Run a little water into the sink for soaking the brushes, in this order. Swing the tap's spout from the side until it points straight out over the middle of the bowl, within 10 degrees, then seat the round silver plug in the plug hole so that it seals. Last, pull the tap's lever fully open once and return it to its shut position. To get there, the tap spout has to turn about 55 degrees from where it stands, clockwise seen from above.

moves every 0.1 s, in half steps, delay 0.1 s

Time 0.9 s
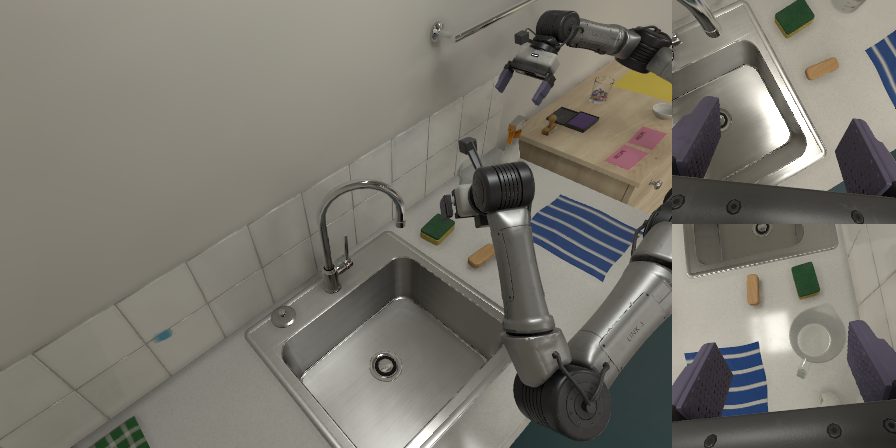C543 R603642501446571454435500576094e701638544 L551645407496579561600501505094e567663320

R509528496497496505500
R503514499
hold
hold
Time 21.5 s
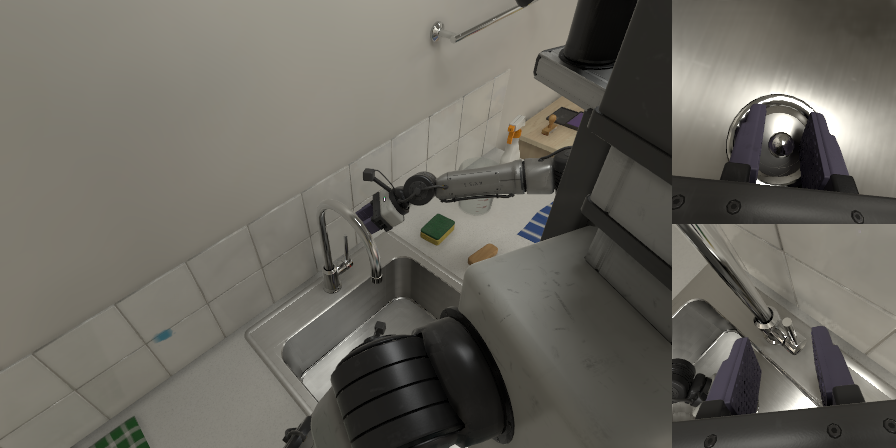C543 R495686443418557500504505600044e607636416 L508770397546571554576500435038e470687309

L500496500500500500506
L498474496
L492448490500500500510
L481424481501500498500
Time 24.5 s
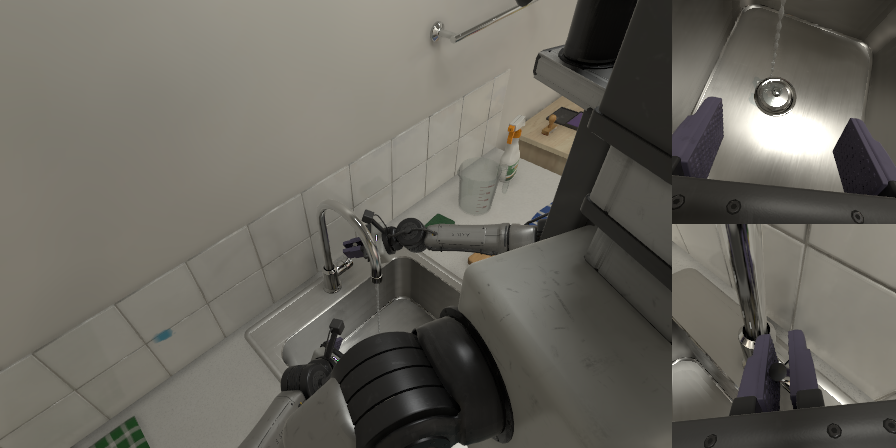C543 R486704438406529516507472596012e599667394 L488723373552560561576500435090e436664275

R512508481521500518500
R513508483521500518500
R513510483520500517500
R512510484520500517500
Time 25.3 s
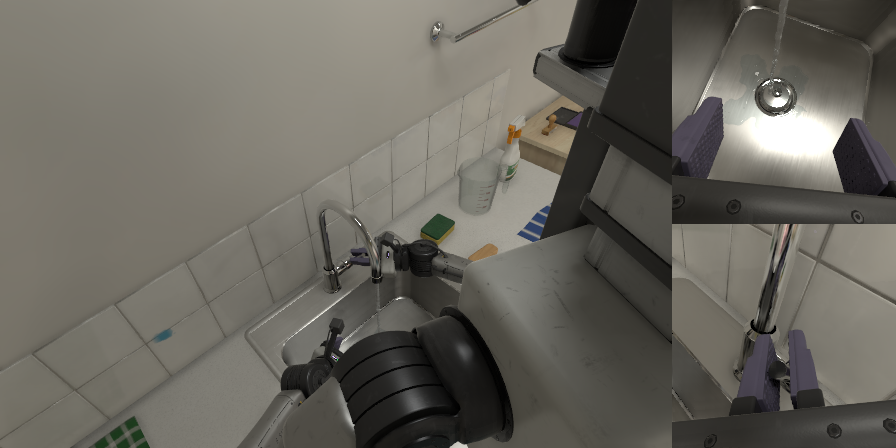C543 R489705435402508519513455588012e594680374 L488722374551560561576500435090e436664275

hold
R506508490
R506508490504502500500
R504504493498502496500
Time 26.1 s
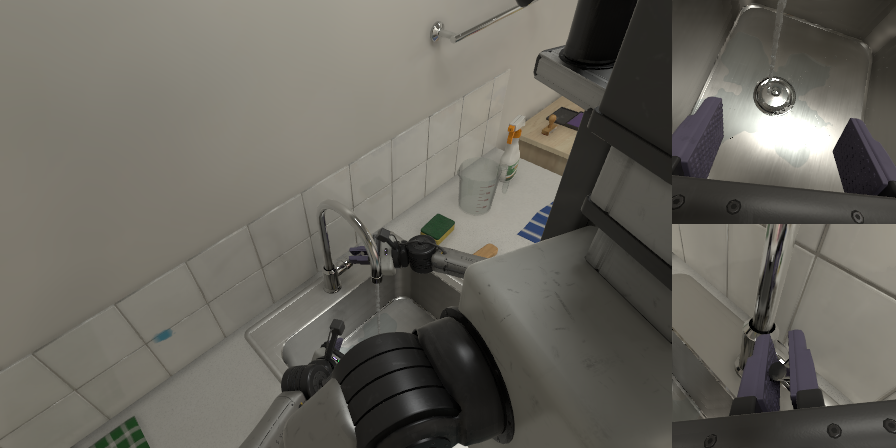C543 R487705436404520518510462592012e598676383 L488723373552560561576500435090e436664275

R487494509474498481500
R486494510472498480500
R486496510471498482500
R485496512471498482500
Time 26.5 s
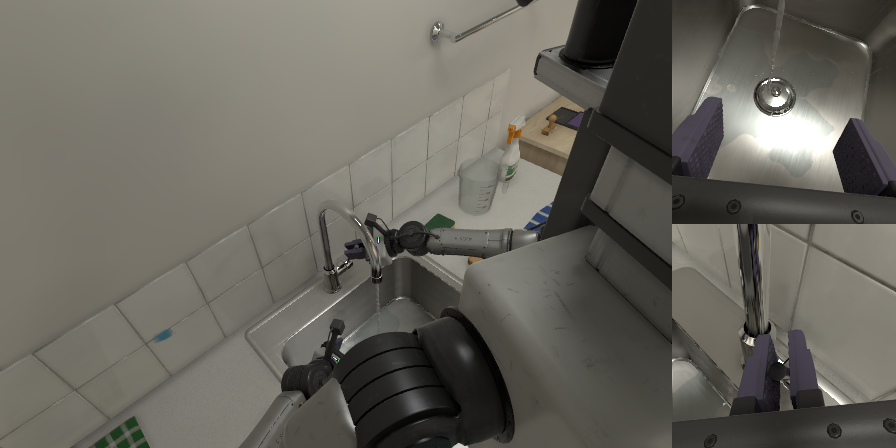C543 R485703439408538513505480598012e598663398 L488723373551560561576500435090e436664275

R485498512473498483500
R485498512474500481500
R485500512474500481500 L500500500
R486500515474500481500
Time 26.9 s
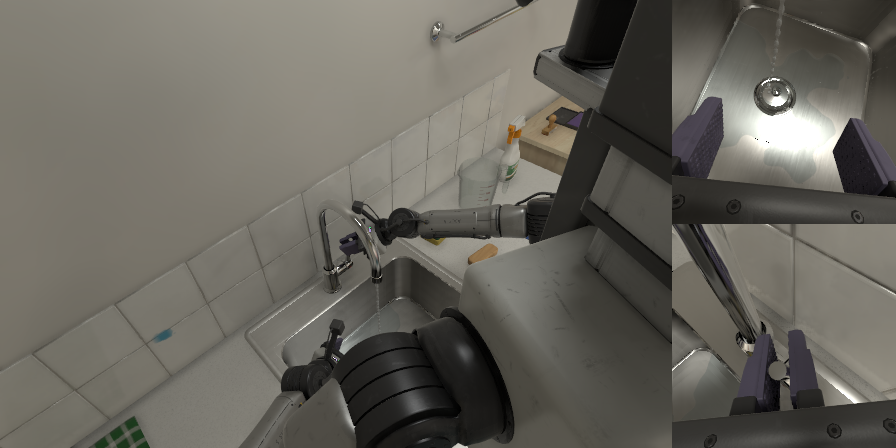C543 R483703442414551506504494600012e591653404 L488723373551560561576500436090e436664275

R487502513476500482500
R489502510480500487500
R491502506486500491529
hold
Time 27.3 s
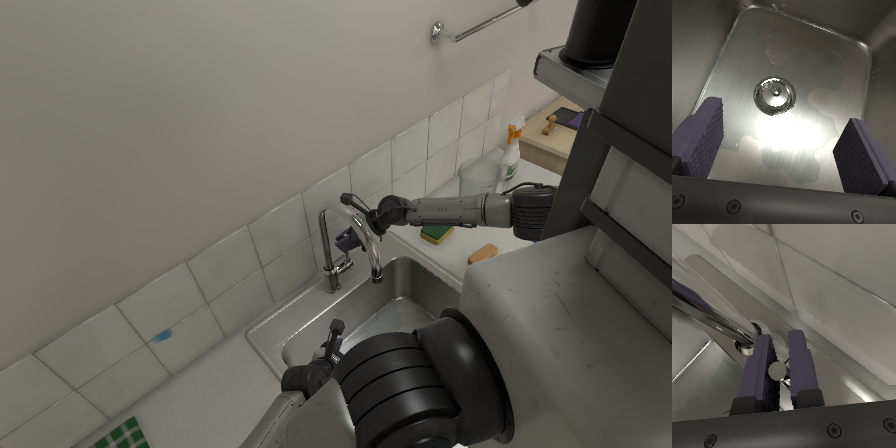C543 R481703444420559499503506600012e584648405 L488723373552560561576500435090e436664275

hold
hold
hold
hold
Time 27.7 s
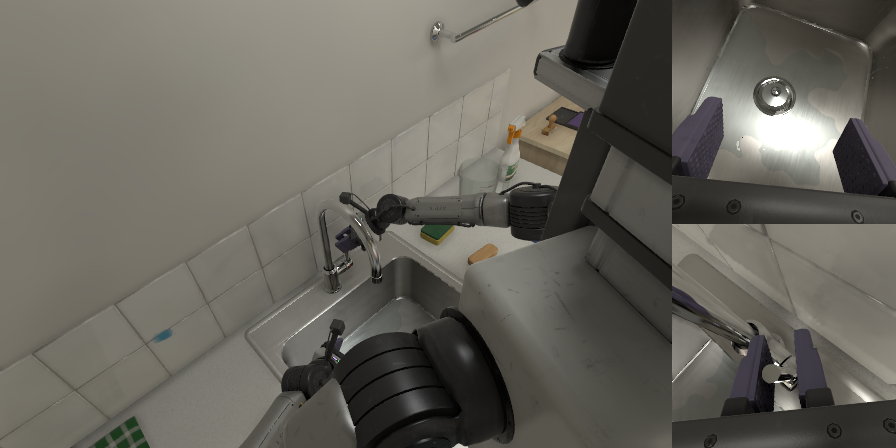C543 R480704444420560499504507600033e583648404 L488723373551560561576500435090e436664275

hold
hold
hold
hold
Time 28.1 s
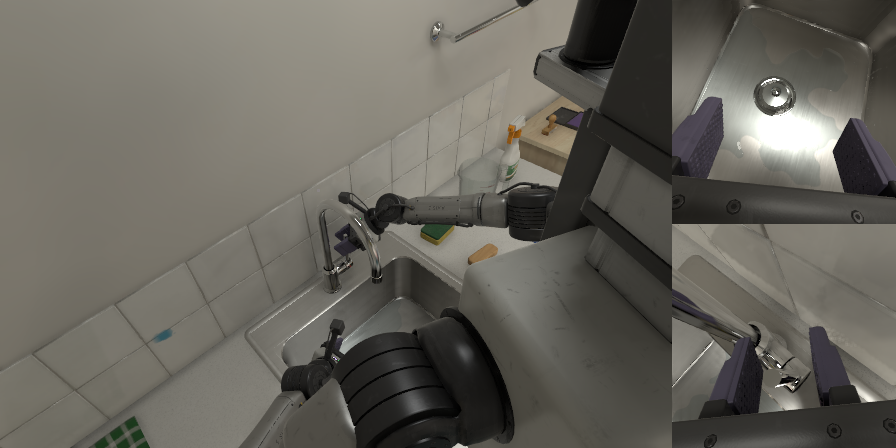C543 R480704444420560498504508600041e583648404 L488723373551560561576500435090e436664275

R521484501
R546468503500500500516
R577460509
R592462511500500500539
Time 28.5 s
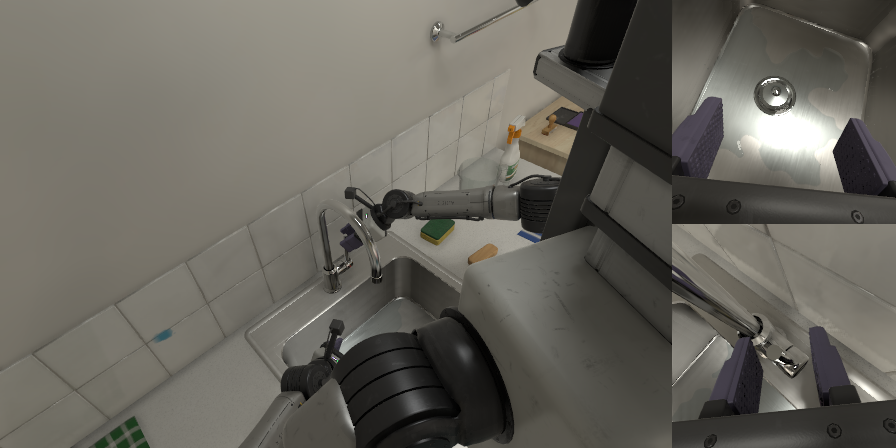C543 R489698445420560498504508600041e595645410 L488723373552560561576500435090e436664275

R599470516
R596482516497500501540
R577488516497498501538e573488508
R555492511e549490505
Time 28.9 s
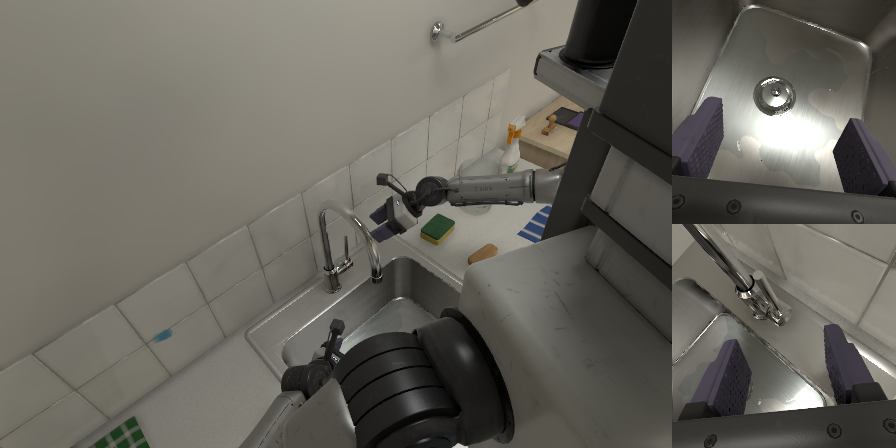C543 R510693448420560498504509600074e615642414 L488723373552560561576500435090e436664275

R526496507500500500500e525496502
hold
R498500499
hold
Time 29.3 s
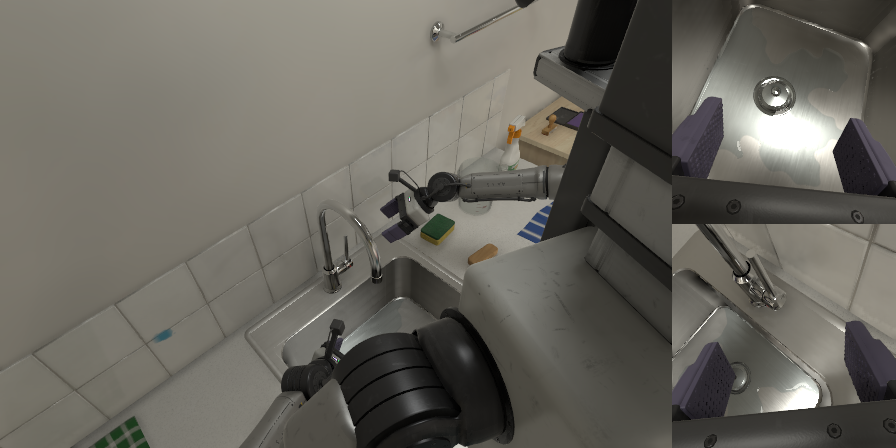C543 R512693449420560498504509600090e618641414 L488723373551560561576500435090e436664275

R500500500
hold
hold
hold
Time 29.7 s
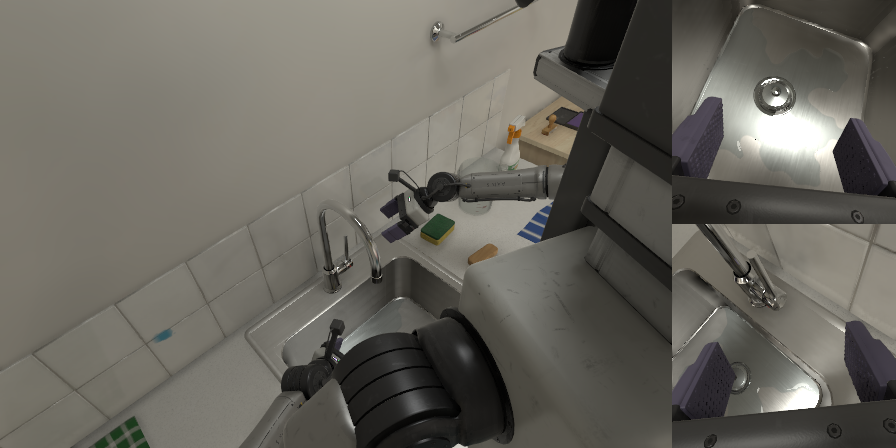C543 R512693449420560498504509600090e618641414 L488723373551560561576500435090e436664275

hold
hold
hold
hold
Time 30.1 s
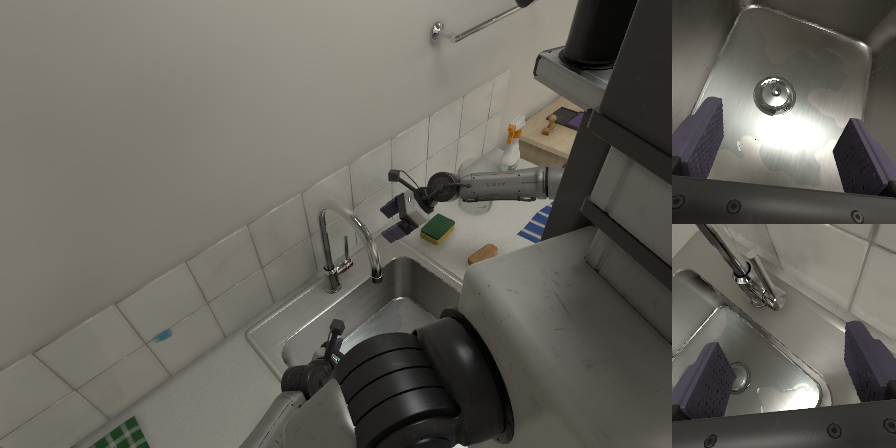C543 R512693449420560498504509600090e618641414 L488723373551560561576500435090e436664275

hold
hold
hold
hold
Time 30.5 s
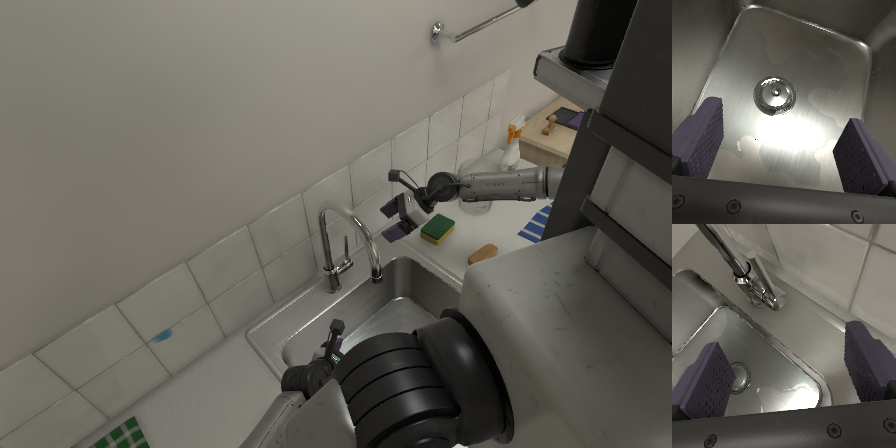C543 R512693449420560498504509600090e618641414 L488723373551560561576500435090e436664275

done
